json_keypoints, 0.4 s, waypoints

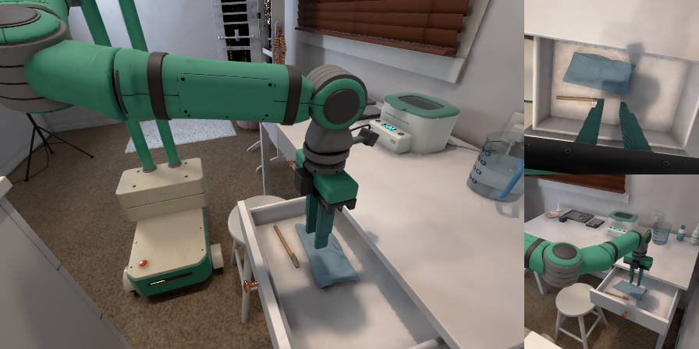R 571 454 123, 0 0 -100, 100 1 0, 30. Camera 869 281 505, -80 19 -57, 26 96 -5
{"arm": {"points": [571.3, 453.9, 243.2, 546.3, 453.6, 123.2, 596.4, 454.0, 123.2]}}

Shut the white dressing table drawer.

{"arm": {"points": [573.3, 419.9, 243.9, 550.9, 422.7, 124.0, 594.9, 423.0, 123.9]}}
